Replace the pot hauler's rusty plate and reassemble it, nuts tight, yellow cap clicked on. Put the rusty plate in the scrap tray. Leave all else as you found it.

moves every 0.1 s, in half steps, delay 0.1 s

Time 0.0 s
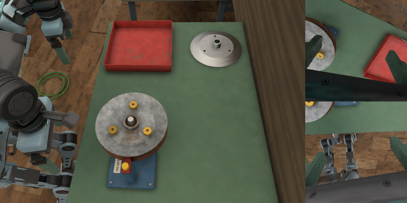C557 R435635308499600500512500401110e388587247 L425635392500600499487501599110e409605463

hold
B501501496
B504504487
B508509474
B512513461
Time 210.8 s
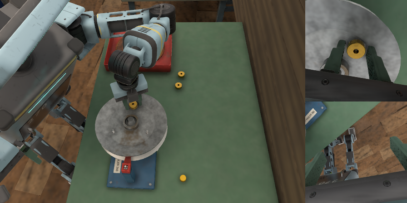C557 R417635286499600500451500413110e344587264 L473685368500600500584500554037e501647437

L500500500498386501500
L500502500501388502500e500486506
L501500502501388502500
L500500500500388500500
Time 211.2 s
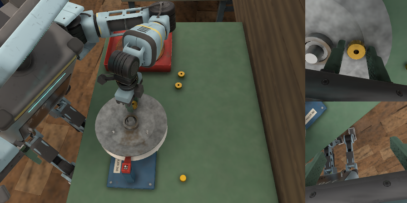C557 R418636286499600500450500413110e344587264 L473685368500600500515500599037e501645438

L500500500500388500500
L500500500500386500500e500488506
L500500500500386500500
L500500500500388500500
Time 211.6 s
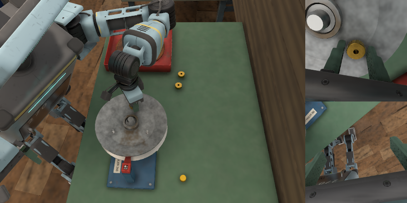C557 R418635286499600500451500413110e344587264 L473685368500600499428500569037e501643438

L500500500501388502500e499488502
L500500500500388500500
L500498500500388500500
L500498500500386500500e499482504
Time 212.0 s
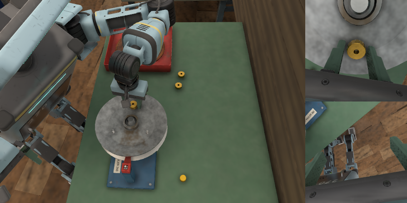C557 R418636286499600500450500413110e344588264 L473685368500600499400500503037e501640439

L500500500500386500500
L500500500500388500500
L500502500500388500500
L500500500500386500500e499486502
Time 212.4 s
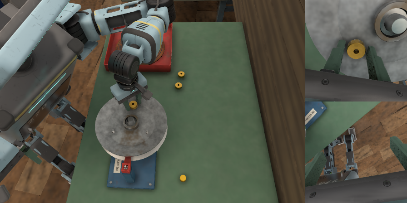C557 R418635286499600500451500413110e344588264 L473685368500600499432499427037e500638439

L500500500500388500500
L500500500501388502500e497484505
L500502500501386502500
L500498500500386500500
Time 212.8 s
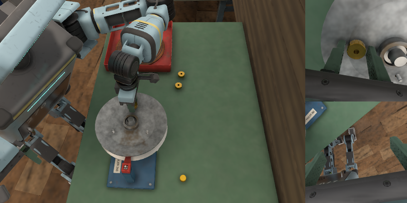C557 R418636286499600500450500413110e344588264 L473685368500600499509499400037e500635440

L500498500500396500463e496482501
L501500502500434500500
L500500500
hold
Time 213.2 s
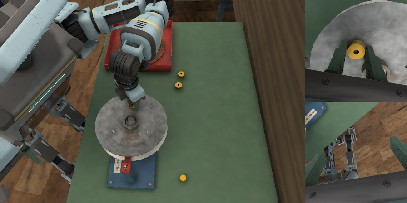C557 R418635286499600500451500413110e344587264 L473685368500600499565499424027e499632440

L500500500500508500500
L500500500500548500500
L500500500500590500500
L498500501500608500500
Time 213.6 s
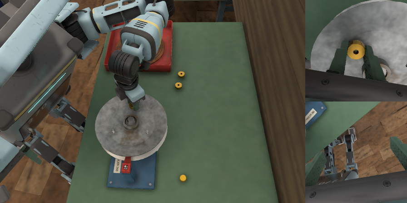C557 R418635286499600500450500413110e344587264 L473685368500600499535499406027e499634440

L498500501500612500500e501508496
L498500501500614500500
L498500501500614500500
L498500501500612500500
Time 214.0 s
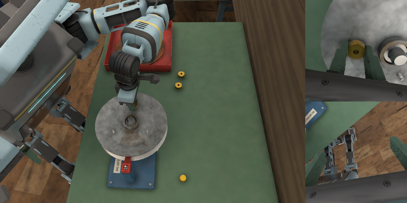C557 R418635286499600500450500413110e344587264 L473685367500600499463499407027e500637439

L498500501500612500500e504510499
L499500502500614500500
L499500502500614500500
L499500502498612499500
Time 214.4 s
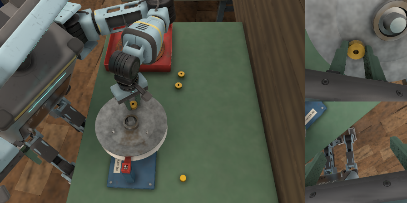C557 R418636286499600500450500413110e344587264 L473685367500600500406499466027e500640439

L499500502498612501500e500508500
L501500502500614500500
L501500502500614500500
L501500502500612500500
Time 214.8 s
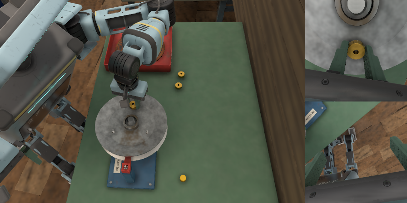C557 R417636286499600500450500413110e344587264 L473685367500600499412500548027e501642438

L501500502500612500500e502510499
L501500502498614501500
L501500502498614501500e499510498
L500500500498612499500
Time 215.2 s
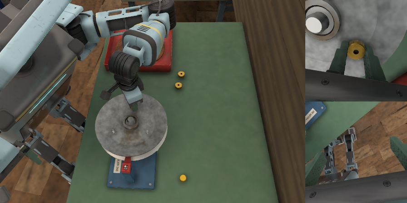C557 R417636286499600500450500413110e344588264 L472685368499600500477500597027e501645438

L500500500498612499500
L502500499498612501500e499510498
L502500499498614501500
L502500499498614501500
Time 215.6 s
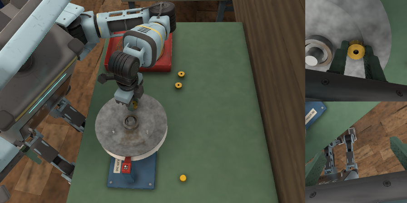C557 R417635286499600500451500413110e344588264 L473685368500600500558500582027e501647437

L500500500498612501500e500510500
L499500498498612501500
L499500498498606501500e500508500
L499500498498566501500
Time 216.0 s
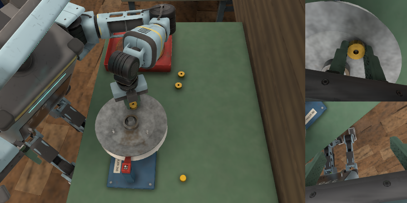C557 R418635286499600500451500413110e344588264 L473685368500600500600500503027e501649436

L499500498498524501500
hold
hold
L499500498498500501510
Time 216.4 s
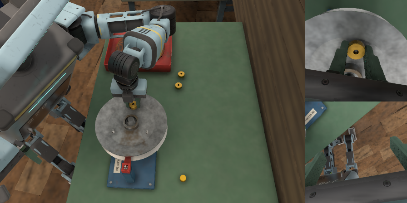C557 R418635286499600500450500413110e344587264 L473685368500600500600500492027e501649436

hold
hold
hold
L500500500500492500500
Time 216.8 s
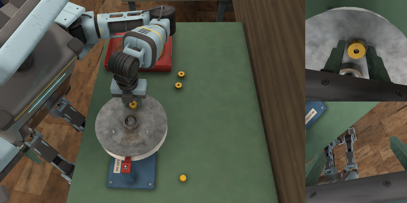C557 R417635286499600500450500413110e344587264 L473685368500600500600500492037e501650437

L500500500500452500500
L500500500500410500500e499488504
L501500502501392502500
L501500502501388502500
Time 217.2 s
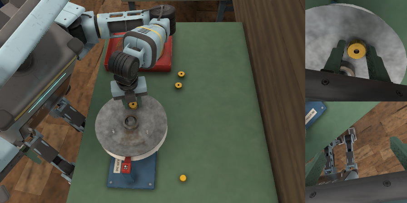C557 R417635286499600500451500413110e344587264 L473685368500600499593500536037e501648437

L500502500500388500500e501492502
L500500500500388500500
L500500500500386500500e500484506
L500498500500386500500
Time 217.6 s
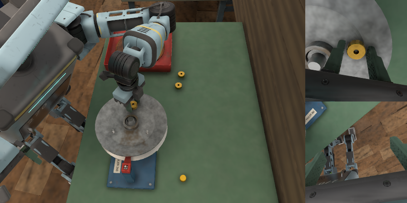C557 R418636286499600500450500413110e344587264 L473685368500600499535501594037e501646438

L500500500501388502500
L500502500501388502500
L500500500500386500500e500488506
L500498500500386500500
